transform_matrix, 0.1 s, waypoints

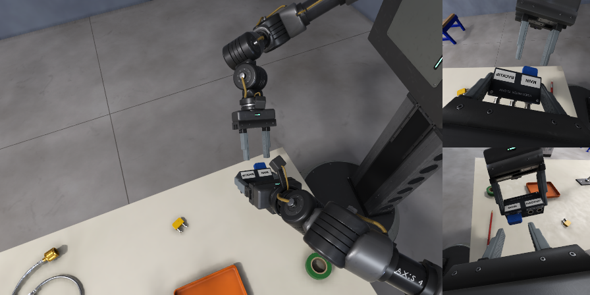R 531 87 142, 9 80 -60, 95 10 28, 50. L 550 158 139, 26 -75 -61, -95 -10 -28, 90. Camera 657 482 787, -5 -56 -83, -98 17 -6
right matrix: -0.283 0.954 0.094 0.531 0.598 0.099 0.795 0.087 0.750 0.281 -0.599 0.142; gripper: 0.050
left matrix: -0.149 -0.955 0.257 0.550 -0.655 -0.100 -0.749 0.158 0.741 -0.280 -0.611 0.139; gripper: 0.090

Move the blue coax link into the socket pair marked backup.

right matrix: -0.280 0.954 0.103 0.531 0.594 0.088 0.800 0.100 0.754 0.285 -0.591 0.140
left matrix: -0.148 -0.955 0.257 0.551 -0.654 -0.100 -0.749 0.159 0.741 -0.280 -0.610 0.139; gripper: 0.080
